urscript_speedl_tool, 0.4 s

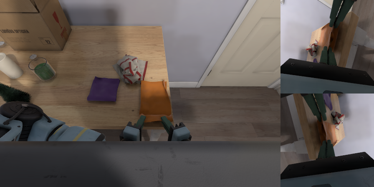R 95 523 196, -35 38 86, 0 -92 40, 3. L 10 522 199, 35 36 86, 1 92 -39, 3. Base. Head 0 58. Camera 1336, 0 85 52, 100 0 0

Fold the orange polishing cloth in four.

speedl(in_tool([-0.021, 0.144, 0.049, 0.48, 0.00, 0.18]), a=5) # right
rq_move(255) # right
speedl(in_tool([-0.017, -0.141, 0.047, -0.48, -0.01, -0.18]), a=5) # left
rq_move(255) # left
set_base([0.000, 0.000, 0.000])
set_head([0.00, 0.00])
